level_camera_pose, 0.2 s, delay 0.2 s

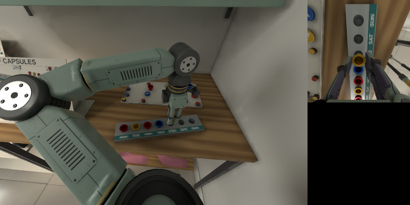R 76 370 293, 0 100 0, 14 0 -99, 34. Base. Head 6 45. Camera 1247, 0 70 71, 100 0 0
R519592323500600500514500401034 B500500500 E500500

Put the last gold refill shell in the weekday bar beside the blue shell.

R519595324500600500514500401000
